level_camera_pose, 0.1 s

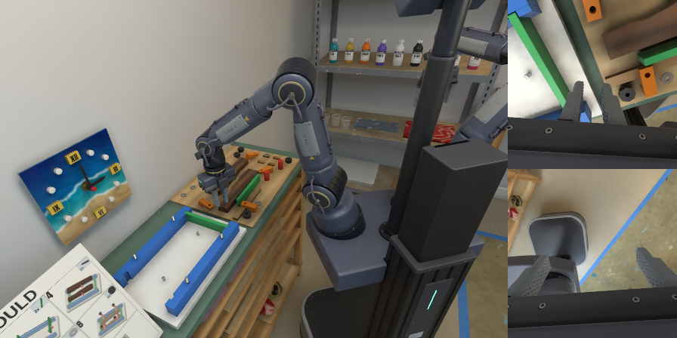R 629 455 1048, 0 100 0, 98 0 20, 110. L -156 631 757, 0 100 0, 81 0 59, 22. Base. Camera 1591, -4 56 83, 100 7 0
R657614512500600500598500520110 L461658439500600500581500559022 B500500500

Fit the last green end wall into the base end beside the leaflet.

L464658444500600500589500545022
